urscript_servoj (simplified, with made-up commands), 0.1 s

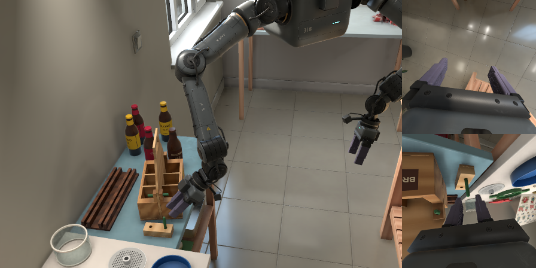R joints 27 73 -67 73 -54 -52 -173, 287 -742 106, -12 -73 -67, 99 -16 0, 30. L joints 60 22 -97 98 -53 -25 -152, 378 -33 122, 6 -35 -94, -81 53 -25, 94. Torso joints 579. Camera 1255 -1037 1074, -76 33 -56, 43 90 -6
right: servoj([0.4702, 1.2730, -1.1756, 1.2821, -0.9366, -0.9075, -3.0140])
right: rq_move(173)
left: servoj([1.0537, 0.3813, -1.6854, 1.7057, -0.9214, -0.4401, -2.6455])
left: rq_move(0)
set_torso([0.579])

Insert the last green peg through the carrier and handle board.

right: servoj([0.5582, 1.2592, -1.3248, 1.2258, -0.8783, -0.8547, -3.0164])
left: servoj([1.0527, 0.3808, -1.6861, 1.7036, -0.9195, -0.4400, -2.6475])
